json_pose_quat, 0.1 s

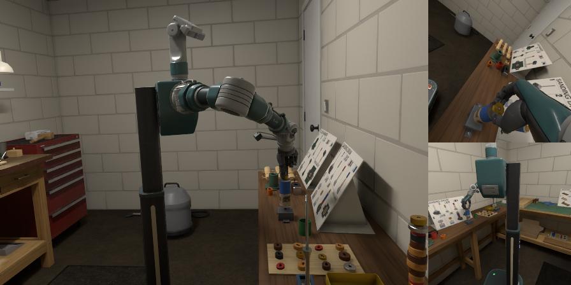R 416 -211 179, 1 1 -100, 44 90 1, 20, tips 16 30 124, 24 64 125, 6 67 126, -10 43 56, -22 42 51. Base. Camera -112 -1448 515, 20 97 -14, 98 -21 -5
{"arm": {"position": [0.416, -0.211, 0.179], "rotation": [0.003, 0.227, 0.974, 0.004], "gripper": 0.020, "thumb": [0.016, 0.030, 0.124], "index": [0.024, 0.064, 0.125], "middle": [0.006, 0.067, 0.126], "ring": [-0.010, 0.043, 0.056], "little": [-0.022, 0.042, 0.051]}, "base": [0.000, 0.000, 0.000]}

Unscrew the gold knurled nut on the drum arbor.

{"arm": {"position": [0.417, -0.214, 0.178], "rotation": [0.002, 0.060, 0.998, 0.004], "gripper": 0.005, "thumb": [0.016, 0.043, 0.120], "index": [0.022, 0.055, 0.122], "middle": [0.006, 0.057, 0.122]}}
